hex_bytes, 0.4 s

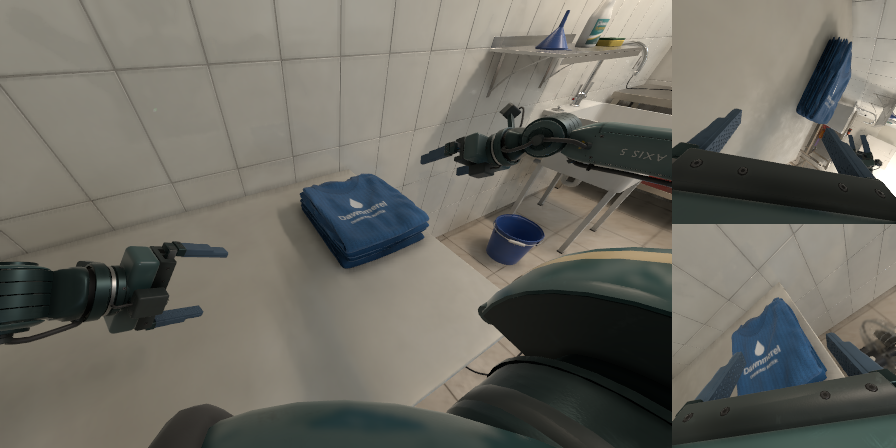R 262 264 536, -41 59 69, 90 37 22, 110. L -227 349 256, 52 64 57, 43 -77 47, 110. Base. Head -28 40. Camera 1298, 0 64 77, 100 0 0

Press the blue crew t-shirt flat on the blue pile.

8339248D784487CA65009800800800800800800000800800800800800
